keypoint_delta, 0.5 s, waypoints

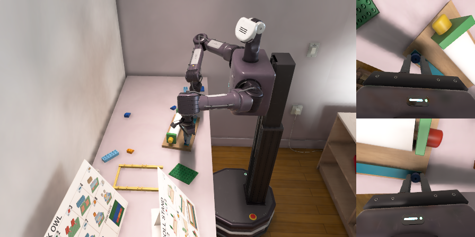R 98 1121 1532, 0 100 0, -2 0 100, 23. L 42 1120 1284, 1 100 0, -42 0 91, 24. Base. Camera 1177, 0 60 80, 100 1 0

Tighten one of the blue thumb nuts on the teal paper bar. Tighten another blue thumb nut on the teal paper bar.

R500500501468499526533500471 L500501499539499489460499512 B500500500
